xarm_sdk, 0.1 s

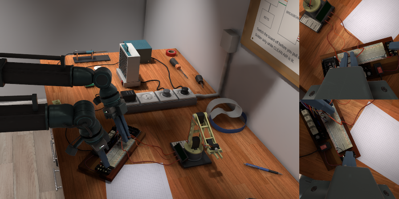R 796 -231 801, 31 10 -95, 30 -95 0, 0. L 895 -131 814, 31 -33 -89, -79 -61 -5, 7. Camera 584 -1073 1619, 32 78 -54, 94 -32 9
right.set_servo_cartesian([795.7, -230.6, 800.8, -180.0, -18.9, 17.6])
right.set_gripper_position(0)
left.set_servo_cartesian([894.6, -131.4, 813.9, -177.1, -26.9, -53.7])
left.set_gripper_position(70)

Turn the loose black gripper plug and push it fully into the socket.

right.set_servo_cartesian([796.6, -230.8, 797.8, -180.1, -16.1, 17.7])
right.set_gripper_position(25)
left.set_servo_cartesian([893.2, -130.6, 809.4, -177.6, -24.0, -54.0])
left.set_gripper_position(0)
